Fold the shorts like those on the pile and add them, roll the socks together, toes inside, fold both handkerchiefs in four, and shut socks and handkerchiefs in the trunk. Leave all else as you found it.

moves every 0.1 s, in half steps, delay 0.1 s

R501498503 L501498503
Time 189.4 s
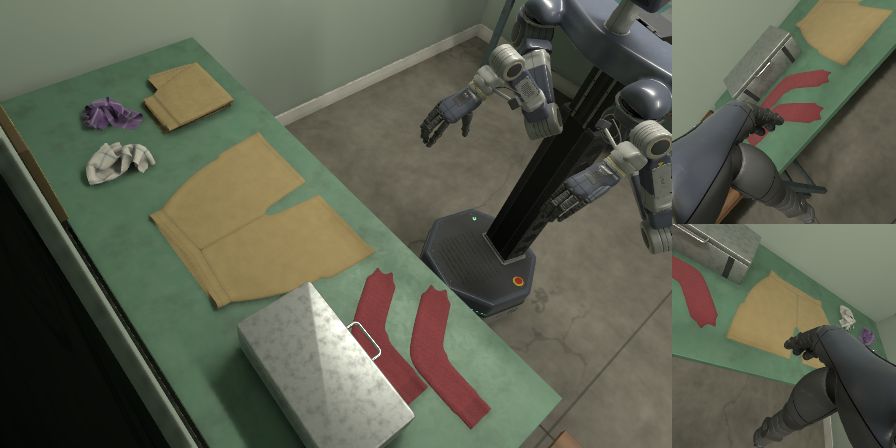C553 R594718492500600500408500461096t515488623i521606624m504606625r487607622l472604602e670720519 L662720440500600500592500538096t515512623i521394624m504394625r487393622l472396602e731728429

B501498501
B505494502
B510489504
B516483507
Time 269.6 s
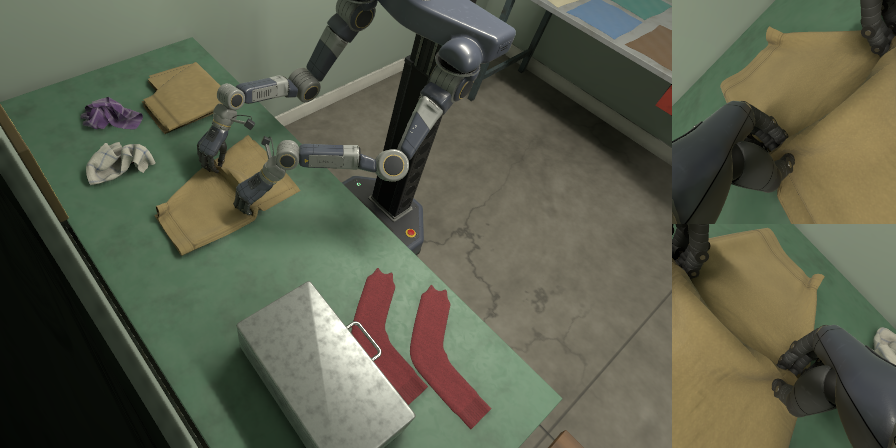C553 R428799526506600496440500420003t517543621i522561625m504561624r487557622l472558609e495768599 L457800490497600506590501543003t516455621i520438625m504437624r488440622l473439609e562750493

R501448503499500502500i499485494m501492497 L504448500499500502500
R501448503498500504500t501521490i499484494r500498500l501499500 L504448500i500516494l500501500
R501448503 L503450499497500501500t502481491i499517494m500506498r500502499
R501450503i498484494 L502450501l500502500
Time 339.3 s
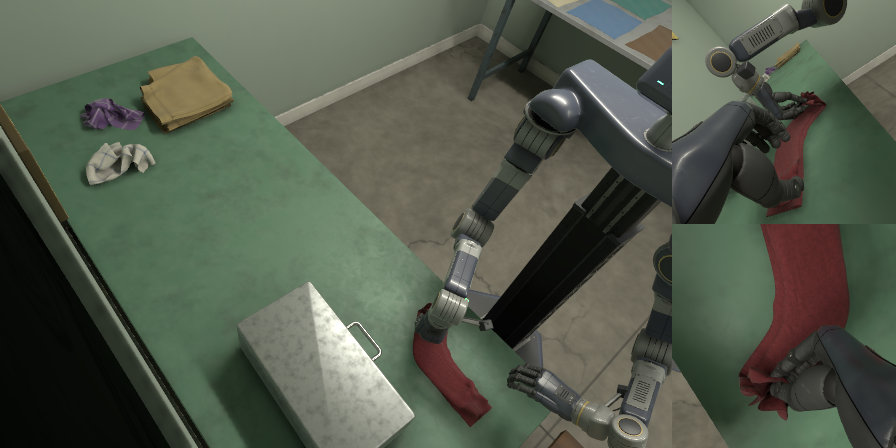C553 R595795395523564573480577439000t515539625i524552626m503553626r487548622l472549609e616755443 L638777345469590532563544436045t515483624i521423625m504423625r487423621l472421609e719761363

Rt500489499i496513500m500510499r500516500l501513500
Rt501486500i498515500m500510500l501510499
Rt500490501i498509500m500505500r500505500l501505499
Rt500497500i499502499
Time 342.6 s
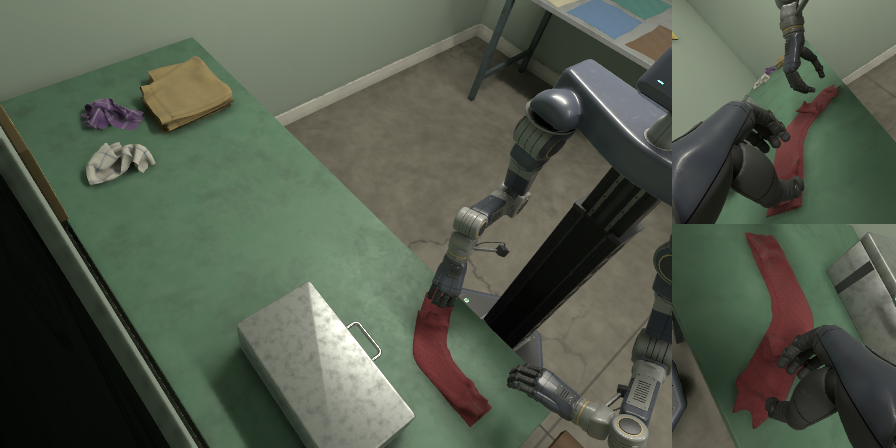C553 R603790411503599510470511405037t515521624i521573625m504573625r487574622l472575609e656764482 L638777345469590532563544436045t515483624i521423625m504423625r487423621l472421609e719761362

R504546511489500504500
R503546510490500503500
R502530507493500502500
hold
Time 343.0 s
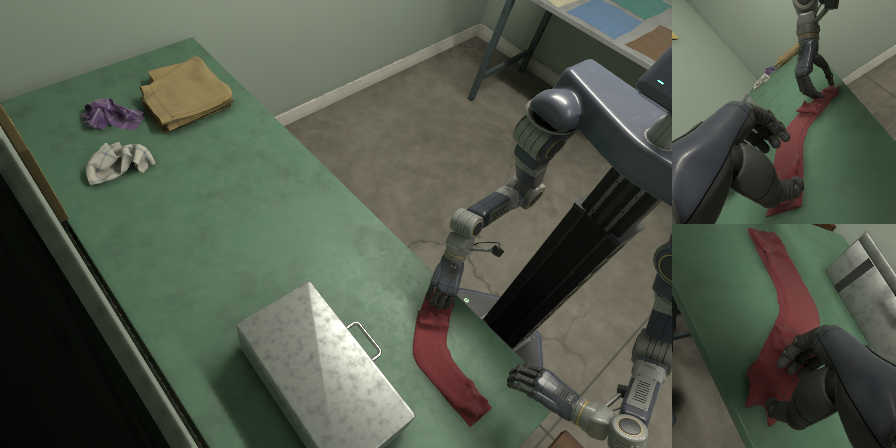C553 R603799413500600501470501405037t515521624i521573625m504573625r487574622l472575609e666761488 L638777345469590532563544436045t515483624i521423625m504423625r487423621l472421609e719761362

hold
hold
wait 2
R500502503
R500506503
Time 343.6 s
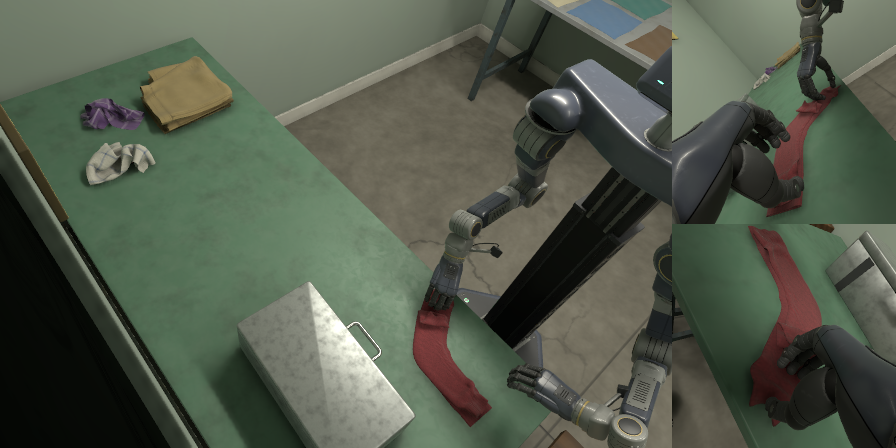C553 R603801414500600500470500405037t515521624i521573625m504573625r487574622l472575609e667760488 L638777345469590532563544436045t515483624i521423625m504423625r487423621l472421609e719761362

R502508501
R502506501
Ri500501501
Rm500501501
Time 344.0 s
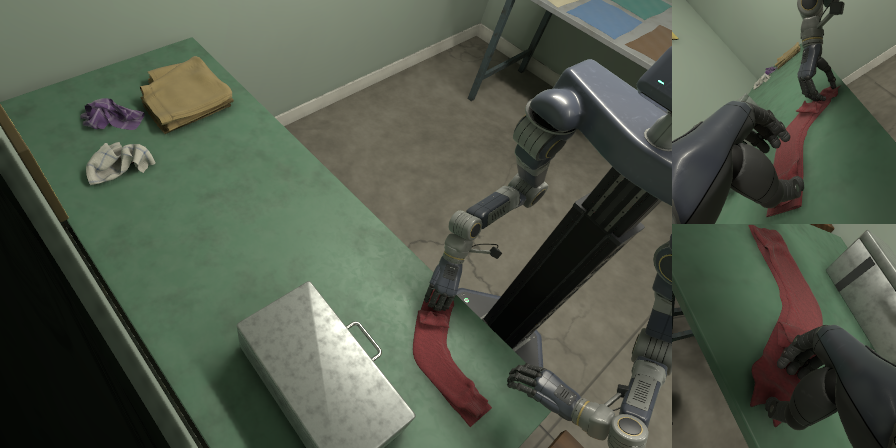C553 R603802413499600499470499405037t515521624i521572625m504572625r487574622l472575609e667760488 L638777345469590532563544436045t515483624i521423625m504423625r487423621l472421609e719761362

R500504503501500498500
hold
Rm500502501
hold
Ri500502500
hold
Ri500501500m500501500r500497500l500498500
R502506501t501505500i500497500m500499500r500493500l500494500
Rt501512498i500493499m500497499
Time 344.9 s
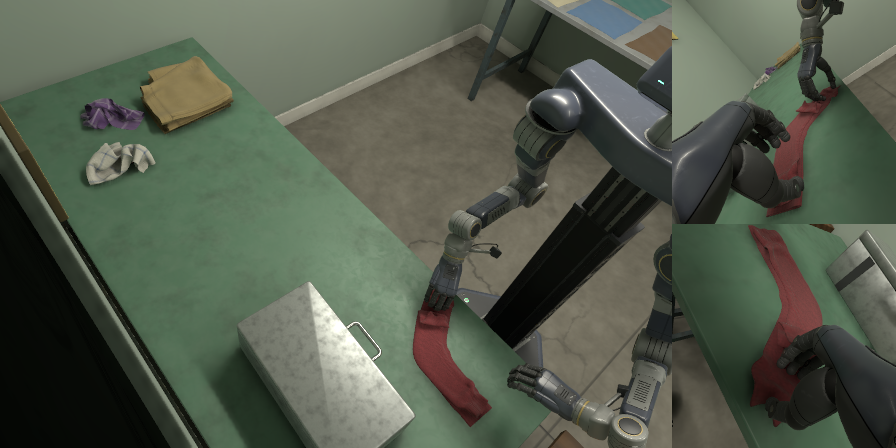C553 R603802413500600499470499405037t515521624i521572625m504572625r487572622l472574609e667760488 L638777345469590532563544436045t515483624i521423625m504423625r487423621l472421609e719761362

R500504500t502521495i500489498m500495499
R500504500t502525492i499485496m500492498r500497500l500497500
R500504500t502519493i499487497m500493499r500497500l500497500
Rt501511496i500491498m500494499r500496500l500495500
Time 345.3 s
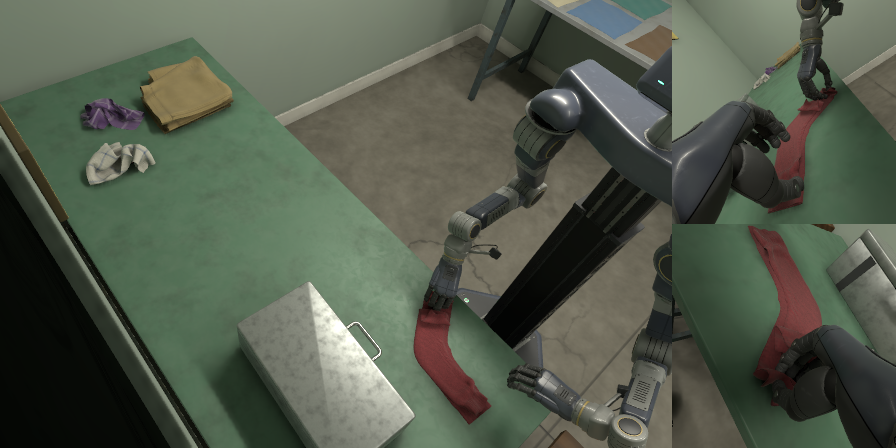C553 R603802413500600500470500405004t517543619i520560623m504565623r487566622l472568609e667761488 L638777345469590532563544436045t515483624i521423625m504423625r487423621l472421609e719761362

R500502500t501506498m500496500r500496500l500495500
R501504498t501507498i500492498m500496500r500496500l501495500
R501504498t500507498r500496500
R501506498t500510497i499491498m500496500l500497500
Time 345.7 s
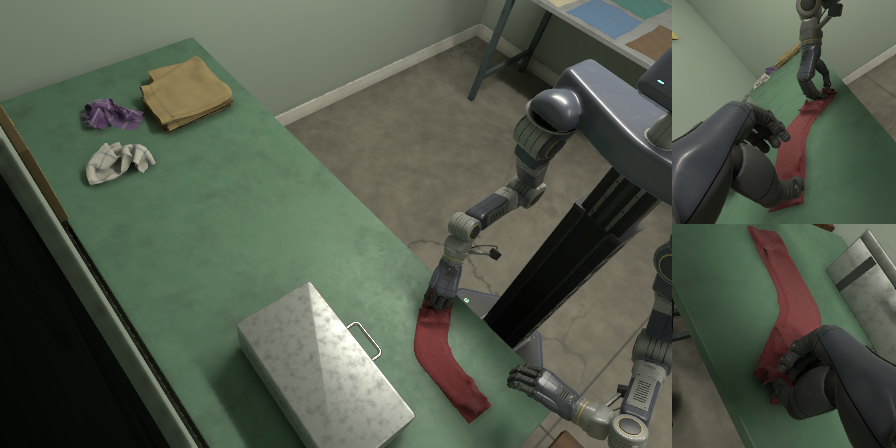C553 R603802412500600500470500405002t517543620i521559623m504561623r487561622l472562609e666761488 L638777345469590532563544436045t515483624i521423625m504423625r487423621l472421609e719761362

Rr500497500
R500506500t501513495i500489497m500495499l500498500
R500506500t501515494i500488496m501495499r500498500l500498500
R500506497t501516493i500487495m501494498r500498500l500498500
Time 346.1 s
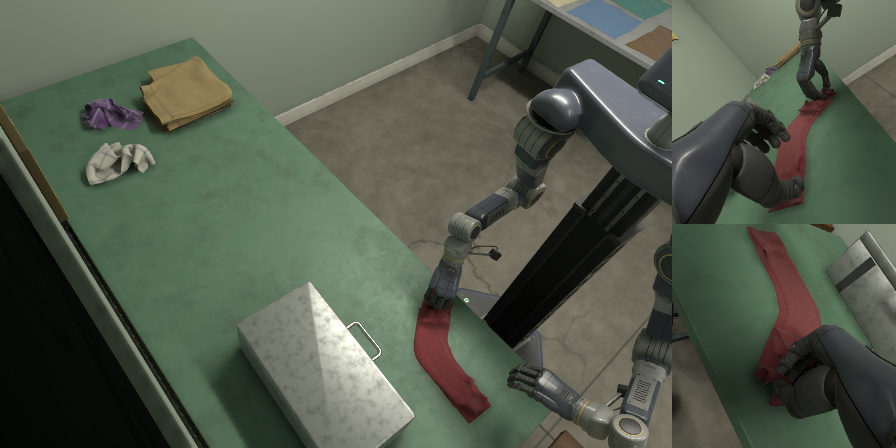C553 R603802412500600499470499405001t517543620i521559624m504559624r487557622l472560609e666761487 L638777345469590532563544436045t515483624i521423625m504423625r487423621l472421609e719761362

Rt501517493i499486495r500498500l500498500
R501506498t501518492m500494498l500498500
R501506498r500499500
R501506498i499485495m500493498r500499500
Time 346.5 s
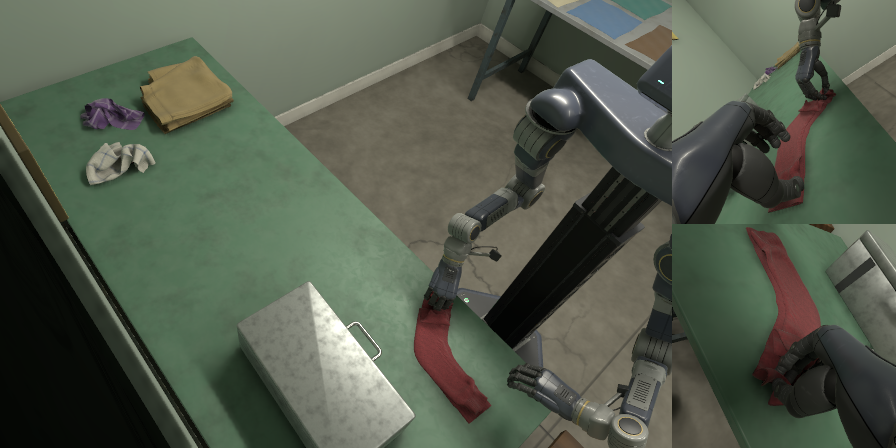C553 R603802411500600500470500405001t517543621i521559625m504559624r487555622l472557609e665761487 L638777345469590532563544436045t515483624i521423625m504423625r487423621l472421609e719761362

R500504500r500498500l500499500
Rt501519491i500485494
Rt502520491i500484494m500493497l500498500
Rr500499500
hold
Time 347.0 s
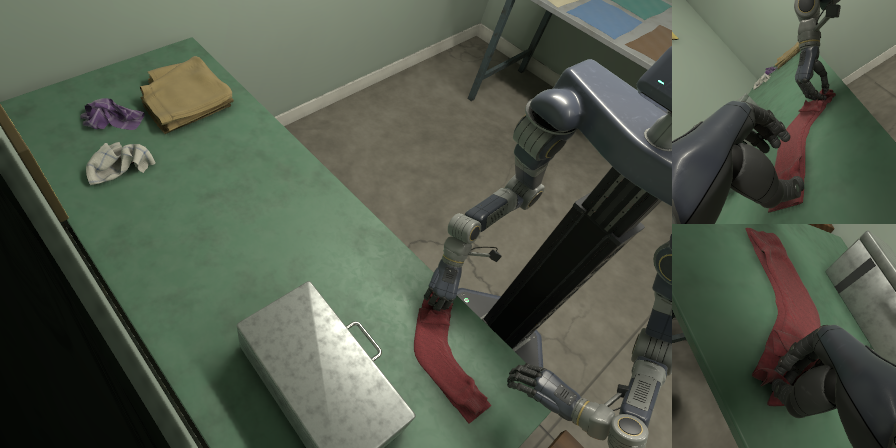C553 R602802411500600500470500405000t517543621i521558625m504558625r487553622l472555609e665761487 L638777345469590532563544436045t515483624i521423625m504423625r487423621l472421609e719761362

Rt501521491m501493497r500499500
Rm501493497
Ri499483493l500499500
R500498500t501521490m501492497r500499500
R500488497508500496500
R500478493515500496500i498482493
R498472489518500496500m500491496l501499500
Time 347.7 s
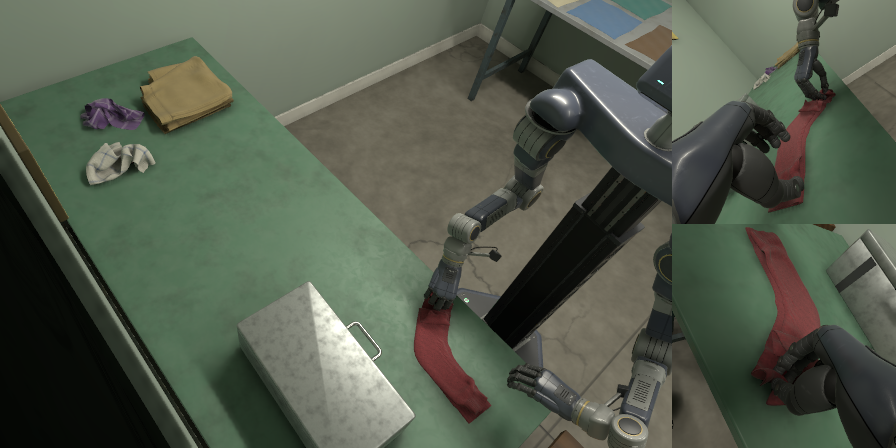C553 R602801411501600502470502405000t518543622i522559626m504557625r487552622l472554609e663762486 L638777345469590532563544436045t515483624i521423625m504423625r487423621l472421609e719761362

R497472488519500494500t501521490r500499500
R496474485523500492500i498481493
R494478481527500490500t501522490
R492482477529500492500l500499500
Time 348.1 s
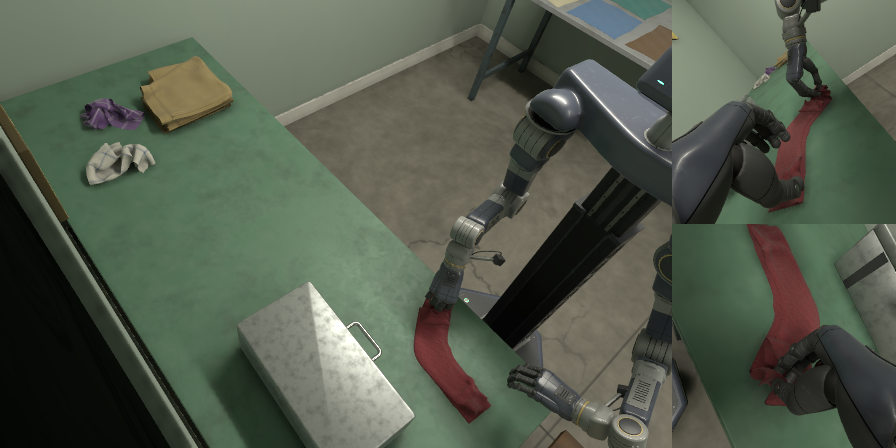C553 R602795408505598517470518406000t518543622i521558626m504556625r487551622l473553609e651765479 L638777345469590532563544436045t515483624i521423625m504423625r487423621l472421609e719761362

R492486474529500492500t501523489i499481492m501492497r500499500
R492492471528500489500
R492498471528500489500i500480492
R491502468529498492500l500499500
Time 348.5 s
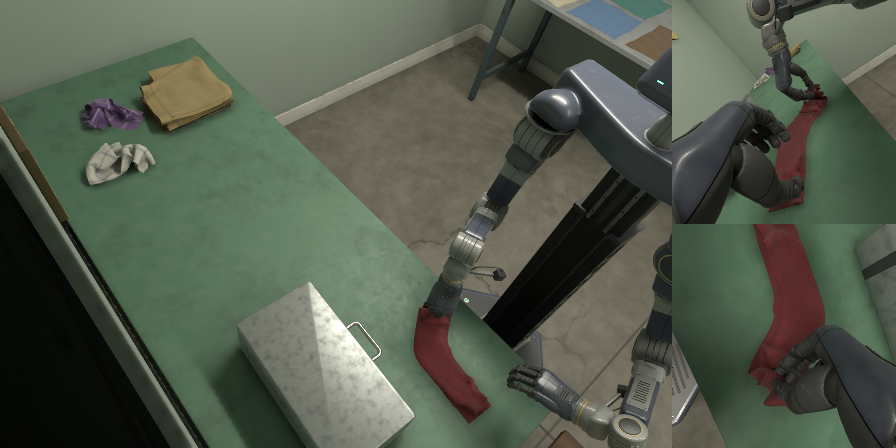C553 R600792403513591538472540413000t517543622i520558626m504555625r487550622l473552609e634766467 L638777345469590532563544436045t515483624i521423625m504423625r487423621l472421609e719761362

R491506468529498492500
R491508468529500492500t501523489m500492496r500499500
R491512468529500492500
R492516471527500490500
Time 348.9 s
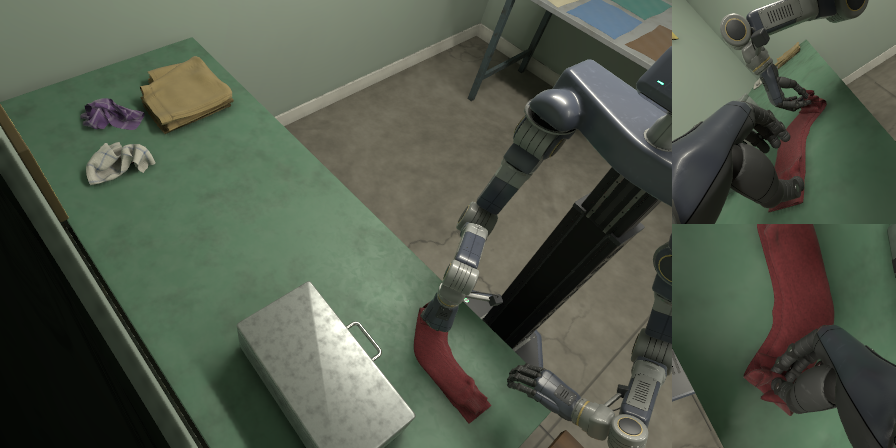C553 R598793397518579558476561424000t518544622i525557626m505555625r487550622l473551609e622761453 L638777345469590532563544436045t515483624i521423625m504423625r487423621l472421609e719761363

R494520475524500491500m500492496
R497514488515500496500
R498504499
Rl500499500
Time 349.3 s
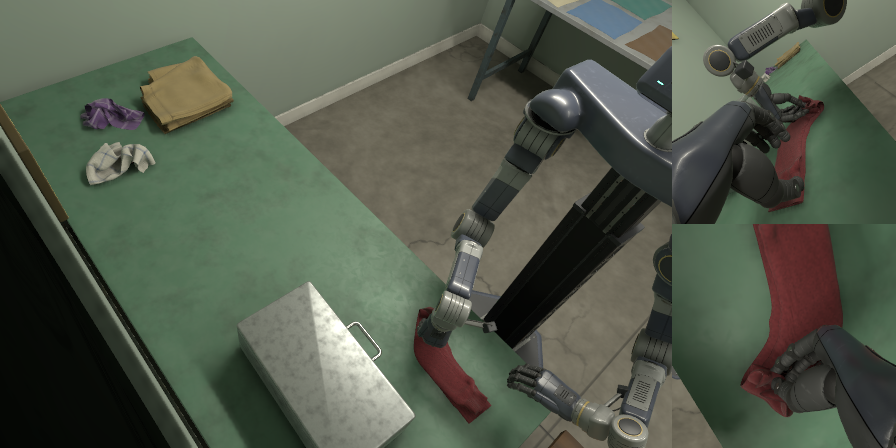C553 R597796392522566571480575437000t518544622i525558626m504553625r487549622l473551609e616755442 L638777345469590532563544436045t515483624i521423625m504423625r487423621l472421609e719761363

hold
hold
Rm501493497
Rt500514493i496486494m501497498r500503500l499504500
Rt498498500i497497498m500505500r500510501l499509501
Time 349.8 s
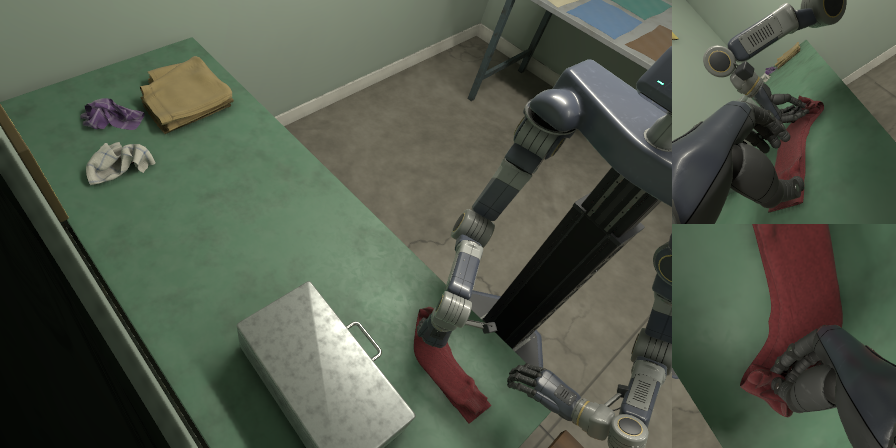C553 R596796392522567571480575437000t518544622i525558626m504553625r487549622l473550609e616755443 L638777345469590532563544436045t515483624i521423625m504423625r487423621l472421609e719761363

Rt497486502i498505499m500510501r500513500l500516501
Rt498484502i498507499m500510501r501509499l500512500
Rt499486502i498507500m500508501r500507499l501507499
Rt500495501i499503500m500503500
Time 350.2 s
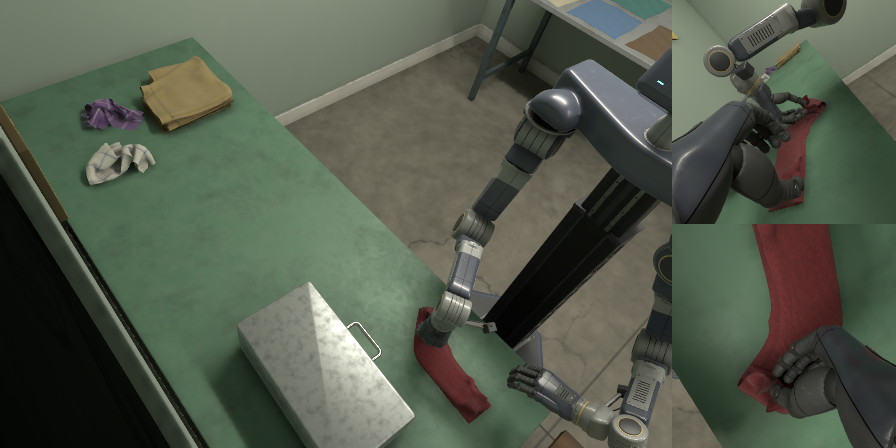C553 R596796392522567571480575437013t515534624i522561625m504562625r487561622l472564610e616755443 L638777345469590532563544436045t515483624i521423625m504423625r487423621l472421609e719761363

Rr500503500
Rm500499500l500501500
Rm500499500
hold
Rt500501499
hold
R500498500t500499500i500501500m500501500r500501500l500501500
R495496484497500500500
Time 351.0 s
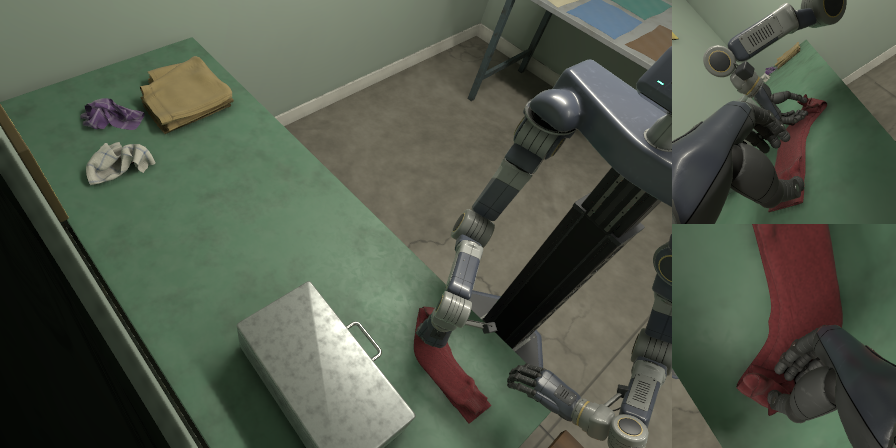C553 R596796392522567571480575437020t515529624i521564625m504564626r488565621l472567609e616755443 L638777345469590532563544436045t515483624i521423625m504423625r487423621l472421609e719761363

R490490470494500501500t500497500i500502500m500503500r500503500l500503500
R492484474489500502500i500502500r500502500l500502500
R497476488485500504500t500497500i500503500m500503500r500503500l500503500
R500464503478500506500
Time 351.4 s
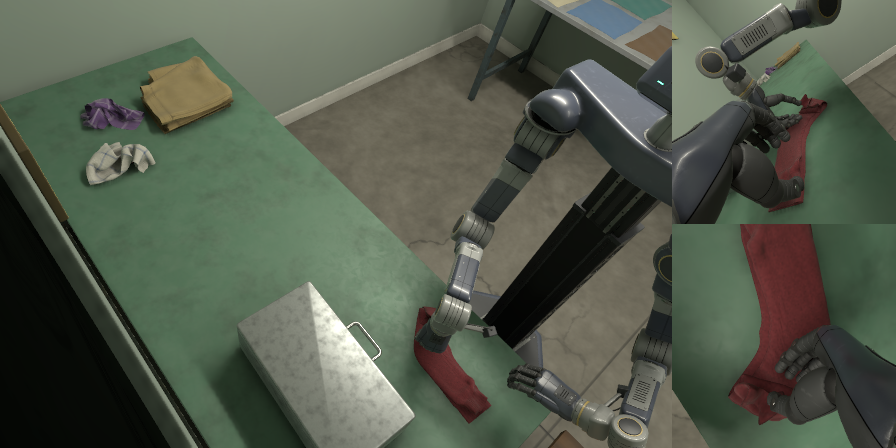C553 R595794386522570568479572433025t515527624i521566625m504567626r488567621l472569609e614753440 L638777345469590532563544436045t515483624i521423625m504423625r487423621l472421609e719761363

R503452510471502508500t500497500i500503500m500503500r500503500l500503500
R503452512470502510500
R503460512470500510500t500498500i500502500m500502500r500502500l500503500
R505474514471500508500
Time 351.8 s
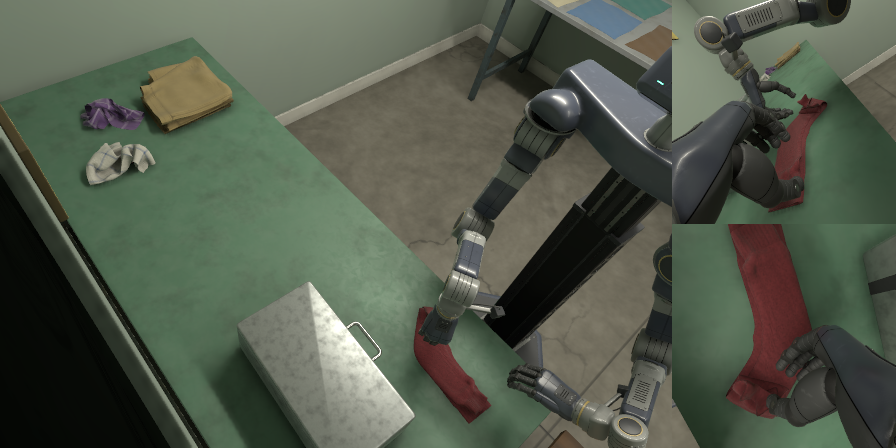C553 R595785387517583553475556421031t515524624i521570625m504570626r488570621l472572609e617757446 L638777345469590532563544436045t515483624i521423625m504423625r487423621l472421609e719761363

R504482515471500508500t500498500i500502500m500502500r500502500
R506486519471500508500
R506488525470500510500t500498500i500502500l500501500
R510492527470500510500r500501500
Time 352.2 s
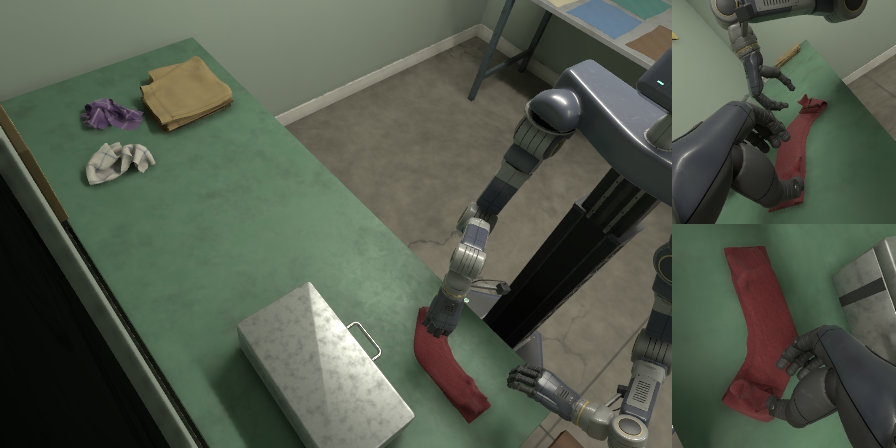C553 R596781389511594533472535411035t515522624i521572625m504572626r488572622l472574609e624762456 L638777345469590532563544436045t515483624i521423625m504423625r487423621l472421609e719761363

R508492529470500510500t500498500i500501500m500501500r500501500l500502500
R509494532471500508500i500501500r500501500
R510496533471500508500t500498500i500502500m500502500r500502500l500502500
R511496536470500510500i500501500
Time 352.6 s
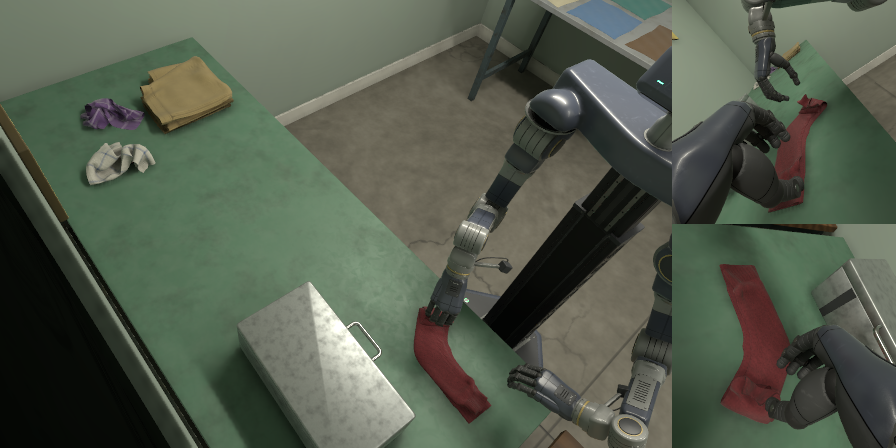C553 R597780394504599511470511405038t515520624i521573625m504573626r488574622l472576609e636766468 L638777345469590532563544436045t515483624i521423625m504423625r487423621l472421609e719761363

R511496536471500508500r500501500
R508498523484500505500
hold
R500500500500500500500
